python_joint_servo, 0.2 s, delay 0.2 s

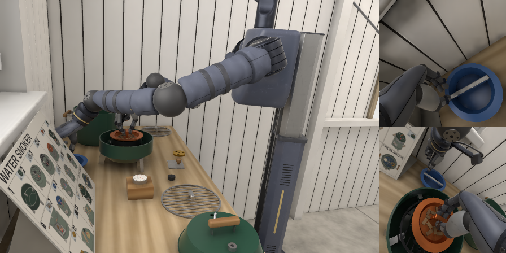R joints 41 1 -56 92 10 -86 43, 535 87 887, 1 0 -100, 96 27 1, 7, tips 15 35 124, 24 56 125, 6 57 125, -10 42 56, -22 42 51. L joints 64 29 -76 63 35 -62 67, 707 249 833, 0 0 -100, -92 -40 0, 13, tips 15 -33 124, 23 -61 126, 6 -61 125, -10 -40 66, -22 -39 59. Torso joints 716. Base. Camera 255 1116 1251, 3 -95 -30, -99 -6 8
right.servo_j([0.720, 0.015, -0.972, 1.604, 0.170, -1.499, 0.755])
right.gripper.move(0.007)
right.move_thumb(0.015, 0.035, 0.124)
right.move_index(0.024, 0.056, 0.125)
right.move_middle(0.006, 0.057, 0.125)
right.move_ring(-0.010, 0.042, 0.056)
right.move_little(-0.022, 0.042, 0.051)
left.servo_j([1.110, 0.508, -1.323, 1.091, 0.612, -1.083, 1.177])
left.gripper.move(0.013)
left.move_thumb(0.015, -0.033, 0.124)
left.move_index(0.023, -0.061, 0.126)
left.move_middle(0.006, -0.061, 0.125)
left.move_ring(-0.010, -0.040, 0.066)
left.move_little(-0.022, -0.039, 0.059)
torso.move(0.716)
base.move(0.000, 0.000, 0.000)

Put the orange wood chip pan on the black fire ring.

right.servo_j([0.709, 0.017, -0.977, 1.593, 0.162, -1.480, 0.756])
right.gripper.move(0.000)
right.move_thumb(0.018, 0.052, 0.118)
right.move_index(0.021, 0.046, 0.122)
right.move_middle(0.005, 0.049, 0.121)
right.move_ring(-0.010, 0.043, 0.056)
left.servo_j([1.110, 0.506, -1.323, 1.088, 0.613, -1.082, 1.176])
left.move_thumb(0.015, -0.032, 0.124)
left.move_ring(-0.010, -0.040, 0.065)
left.move_little(-0.021, -0.039, 0.059)
